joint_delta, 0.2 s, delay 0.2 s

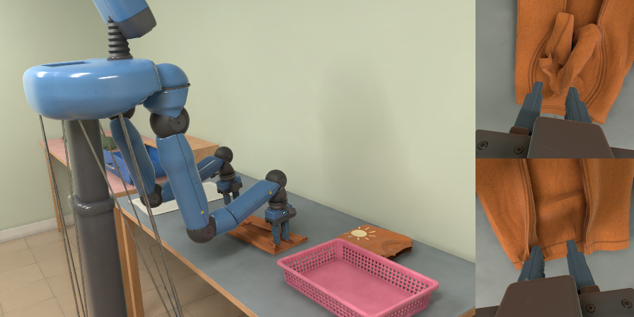R joints -2 6 107 0 -109 -93, 475 -204 36, 6 1 -100, 99 8 6, 32. L joints -15 7 111 -3 -111 -71, 476 116 70, 13 1 -99, -99 -8 -13, 32. Torso joints 664. Base. Camera -479 -1469 759, 51 82 -25, 84 -54 -6

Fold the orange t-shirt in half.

R500502532499489499500 L496498509492501500500 B500500500
